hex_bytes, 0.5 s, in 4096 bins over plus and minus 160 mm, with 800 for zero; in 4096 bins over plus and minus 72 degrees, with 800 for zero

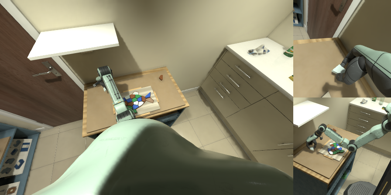R -367 696 536, 6 100 -6, -74 8 67, 15, tips 19 32 149, 20 79 150, 8 54 76, -13 51 68. Base. Camera 787, 0 85 53, 100 0 0

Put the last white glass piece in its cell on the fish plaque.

3D832188188586EAFFFFB800800800800800800800800800800800800800800800
